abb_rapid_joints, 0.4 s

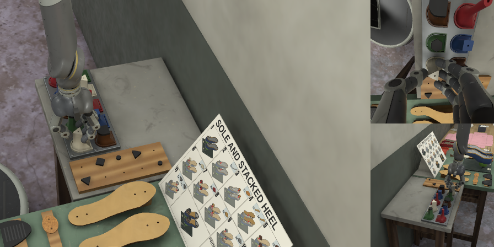R joints 21 54 -4 118 51 9 -88, 473 -181 84, 8 1 -100, 98 17 8, 24, tips 0 -23 176, 30 15 177, 0 24 179, -30 16 177. Torso joints 962. Base. Camera 401 -1342 1437, 22 64 -74, 97 -20 12
MoveAbsJ [20.9,54.1,-4.5,117.7,51.1,8.5,-88.2], vmax, fine, tool0;
g_MoveTo 23.7;
Set_thumb [0.0,-22.6,176.1];
Set_index [30.3,15.4,177.2];
Set_middle [0.0,24.5,178.9];
Set_ring [-30.3,15.9,176.9];
Set_torso [961.7];
Set_base [0.0,0.0,0.0];

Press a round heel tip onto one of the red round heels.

MoveAbsJ [12.8,52.1,-13.0,116.5,47.5,17.2,-85.5], vmax, fine, tool0;
g_MoveTo 54.7;
Set_thumb [0.0,-39.4,176.1];
Set_index [30.3,37.0,178.3];
Set_middle [0.0,39.0,177.9];
Set_ring [-30.3,37.2,177.9];
Set_base [0.1,0.0,0.0];
